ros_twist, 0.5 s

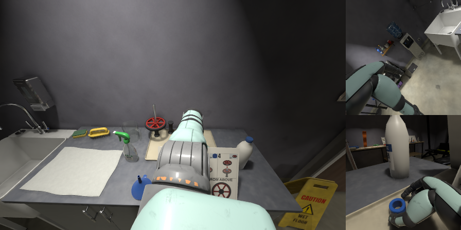R -174 -685 29, -53 -52 -67, -70 72 0, 26, tips 13 13 104, 13 66 105, 5 36 62. L 349 435 658, 0 0 -100, -100 0 0, 81, tips 13 10 103, 18 -89 104, 3 -90 105. Base. Head -80 33. Camera 5 -89 699, 14 -82 -55, -99 -17 0

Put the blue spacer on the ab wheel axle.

right_twist: {linear: {x: -0.004, y: -0.003, z: -0.007}, angular: {x: 0.00, y: 0.00, z: 0.00}}
right_gripper: {position: 0.003}
right_thumb: {thumb_x: 0.001, thumb_y: 0.024, thumb_z: -0.005}
right_index: {index_x: 0.003, index_y: -0.026, index_z: -0.005}
right_middle: {middle_x: 0.000, middle_y: 0.000, middle_z: -0.005}
left_twist: {linear: {x: 0.000, y: 0.000, z: 0.000}, angular: {x: 0.00, y: 0.00, z: 0.00}}
left_gripper: {position: 0.081}
left_thumb: {thumb_x: 0.000, thumb_y: 0.000, thumb_z: 0.000}
left_index: {index_x: 0.000, index_y: 0.000, index_z: 0.000}
left_middle: {middle_x: 0.000, middle_y: 0.000, middle_z: 0.000}
cmd_vel: {linear: {x: 0.000, y: 0.000}, angular: {z: 0.000}}
head: {pan: 0.00, tilt: 0.00}
